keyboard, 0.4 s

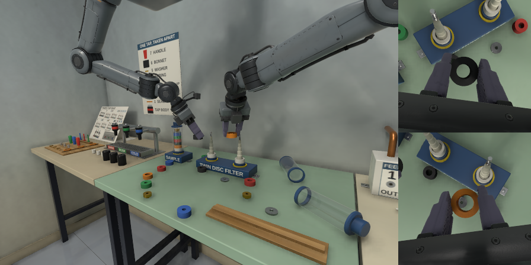R 114 139 702, -2 85 53, 100 0 5, 38. L -9 159 780, 51 85 12, 22 0 -97, 39. Base. Camera 1130, -1 19 98, 100 4 0

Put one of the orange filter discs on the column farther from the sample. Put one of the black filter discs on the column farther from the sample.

R> d38 r8 w55 x10 L> d27 r21 w1 x10
